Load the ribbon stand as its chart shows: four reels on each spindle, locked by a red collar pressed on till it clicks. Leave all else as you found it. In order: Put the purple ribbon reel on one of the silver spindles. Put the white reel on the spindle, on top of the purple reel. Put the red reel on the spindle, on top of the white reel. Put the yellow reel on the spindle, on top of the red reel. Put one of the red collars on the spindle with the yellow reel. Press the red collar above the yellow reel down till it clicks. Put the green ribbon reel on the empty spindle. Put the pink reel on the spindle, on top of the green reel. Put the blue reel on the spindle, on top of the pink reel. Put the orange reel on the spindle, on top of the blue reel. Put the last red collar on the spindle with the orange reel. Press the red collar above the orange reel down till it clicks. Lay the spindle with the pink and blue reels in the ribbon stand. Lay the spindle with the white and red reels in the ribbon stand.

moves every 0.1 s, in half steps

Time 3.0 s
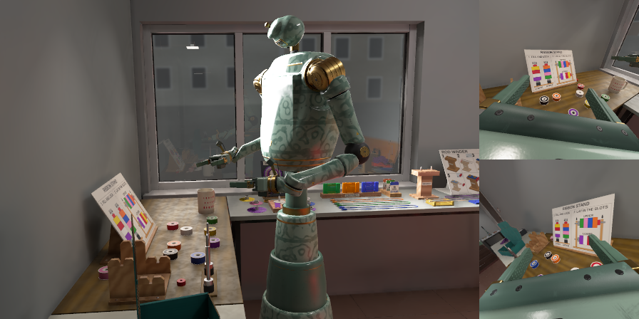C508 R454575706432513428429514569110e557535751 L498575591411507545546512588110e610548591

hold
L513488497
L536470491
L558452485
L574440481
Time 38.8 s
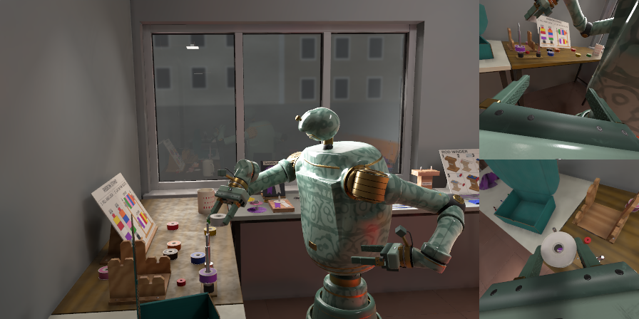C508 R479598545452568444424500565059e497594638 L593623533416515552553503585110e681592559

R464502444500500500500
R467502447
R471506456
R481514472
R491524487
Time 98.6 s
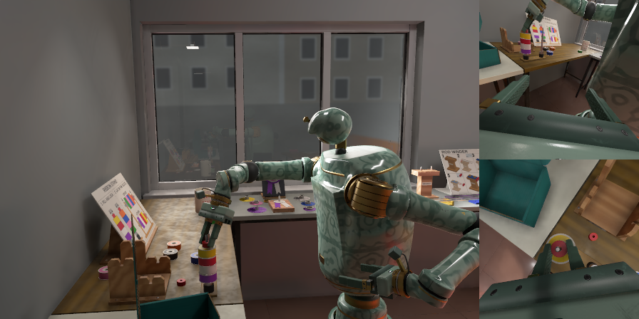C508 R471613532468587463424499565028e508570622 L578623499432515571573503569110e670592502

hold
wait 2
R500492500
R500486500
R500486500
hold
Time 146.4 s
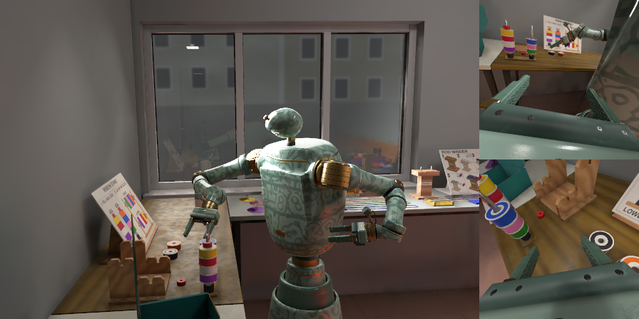C508 R453631600465559428410500544082e450595710 L582623579405515527528503596110e660593628

R432528581500530500500
R434526581500530500500
R436526580502530501500
R440524574502528501500
R448520560500524500500
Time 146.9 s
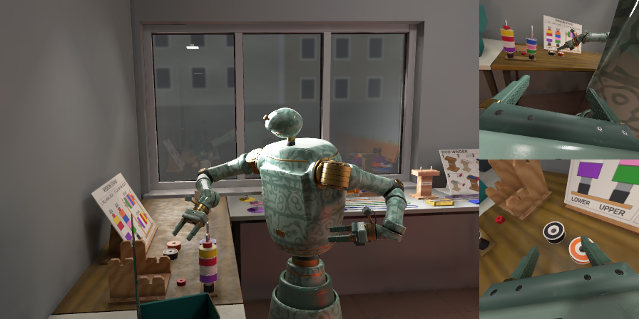C508 R434639623446560441426500568082e455594726 L582623579405515527528503596110e660593628

R462516547500518500500
R477508529500510500500
R490504514
hold
hold
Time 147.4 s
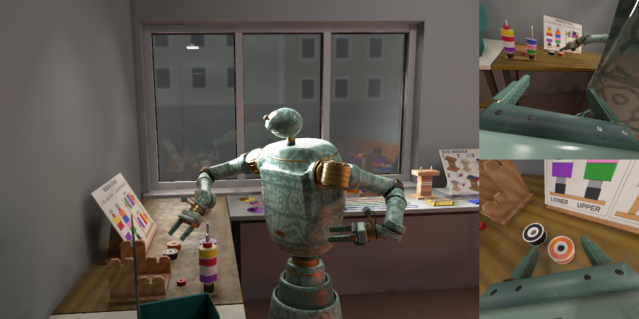C508 R428641630441560446432500574082e456593730 L582623579405515527528503596110e660593628

hold
hold
R495514495
R491530489
R489536489
R490532491
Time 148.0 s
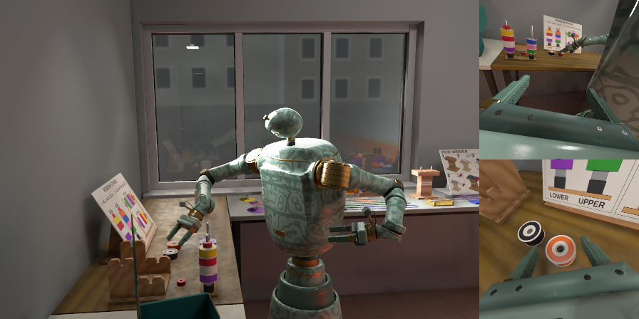C508 R426646628441560446432500574082e456596728 L582623579405515527528503596110e660593628

R493530494
R495526495
hold
R500504500
hold
R500500500500500500474
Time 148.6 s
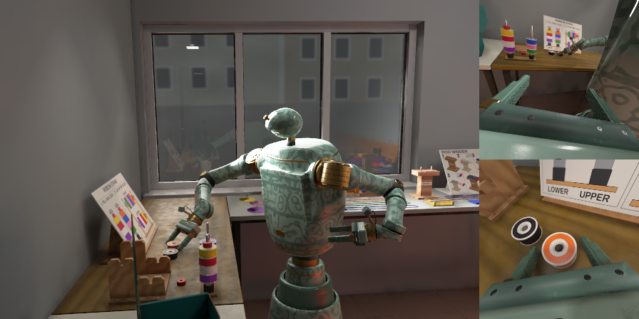C508 R425651627441560446432500574082e457598726 L582623579405515527528503596110e660593628

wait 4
R500498500500500500496
hold
hold
hold
R503472497
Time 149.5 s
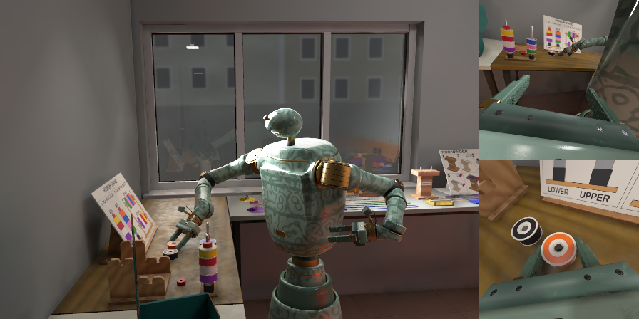C508 R425651627441560446432500574059e456598726 L582623579405515527528503596110e660593628

R505444489500496500500
R515426467500488500500
R525420447500482500500
R533420433500478500500
R537420427500474500500
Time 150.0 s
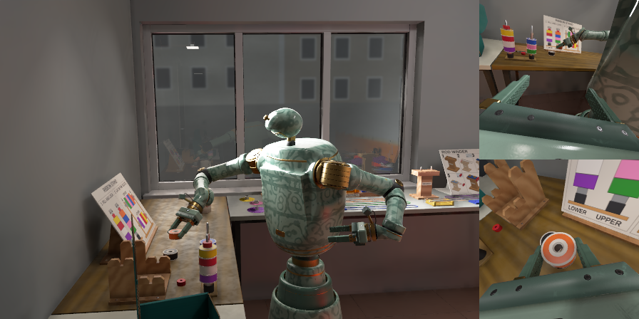C508 R430633617448560439424500565059e452592721 L582623579405515527528503596110e660593628

R538422425500472500500
R538424425500472500500
R538430423500472500500
R539432422500472500500
R541434420500472500500
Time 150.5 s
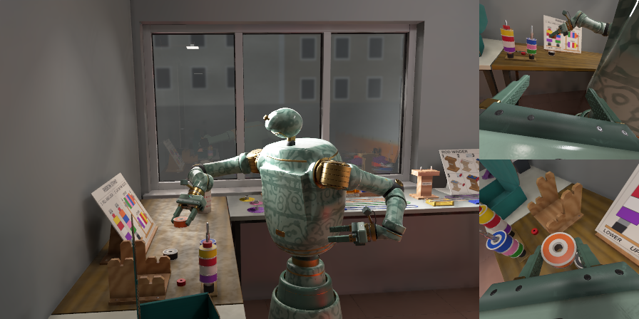C508 R440614596465560428410500544059e447585707 L582623579405515527528503596110e660593628

R544436419500470500500
R541440422498470499500
R538446425498472499500
R531458442500480500500
R522470460500486500500
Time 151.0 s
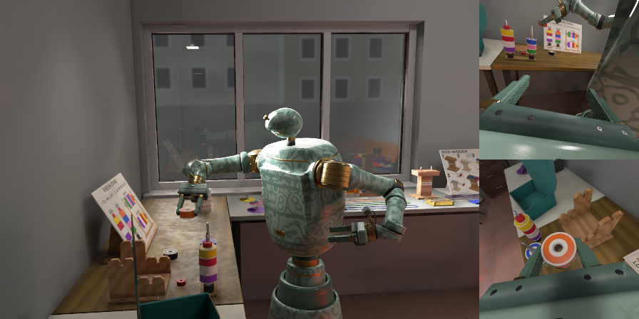C508 R450600577483560422402500521059e445576689 L582623579405515527528503596110e660593628

R512484480
R504494495
hold
hold
hold
R523502486
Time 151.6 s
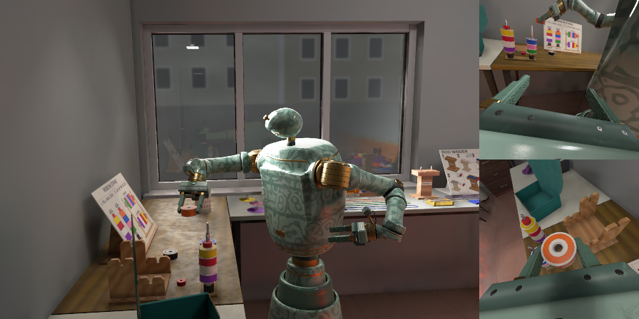C508 R451597574486560421402500518059e445575687 L582623579405515527528503596110e660593628

R544502469
R557502458
R560502457
R557504460
R550506464
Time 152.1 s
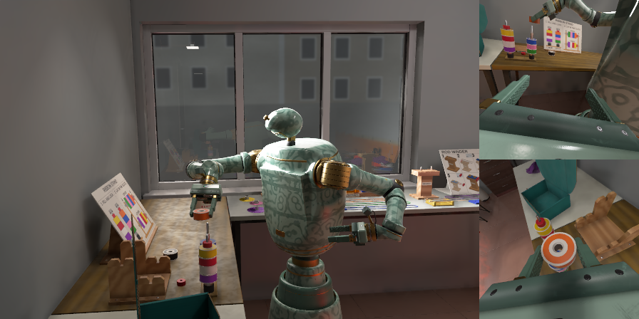C508 R465599564486560421402500518059e448576674 L582623579405515527528503596110e660593628

R531514478
R515528492
R504546499
R502560501
R500562500
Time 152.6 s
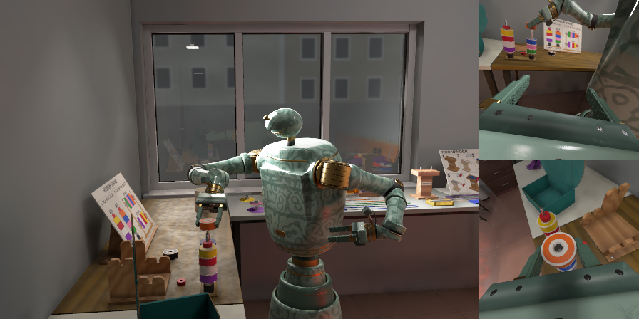C508 R469606561486560421402500518059e449581670 L582623579405515527528503596110e660593628

R499560502
R499548502
R499532502
R502516501500498500500
hold
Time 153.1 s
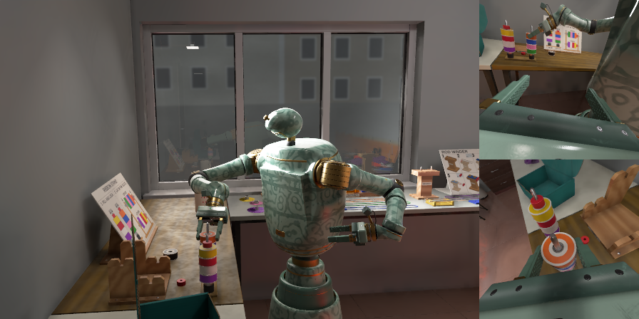C508 R469619561486560421402500518059e450588671 L582623579405515527528503596110e660593628

hold
R502502501500500500520
hold
R500500500
hold
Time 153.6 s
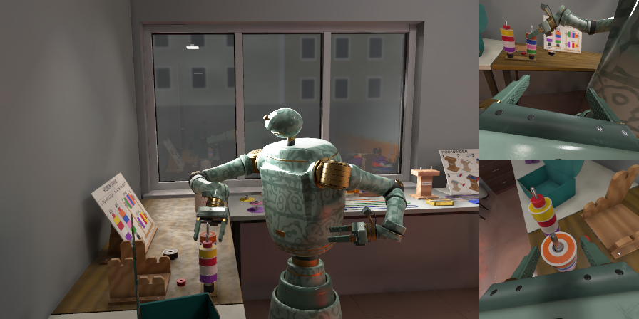C508 R469619561486560421402500517079e451589671 L582623579405515527528503596110e660593628

R501496504
R506482524
R509464548502500499465
R515446566509498498500
R515440571517496499500
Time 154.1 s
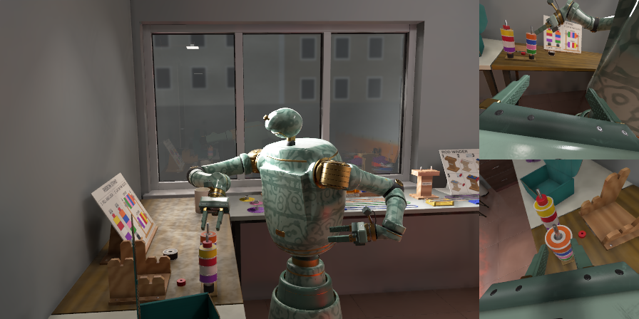C508 R471611572487563423401500516044e448584677 L582623579405515527528503596110e660593628

R492446564528494497500
R463460552536492498500
R435480534538492496500
R416494518539492494500
R410502510539492494500
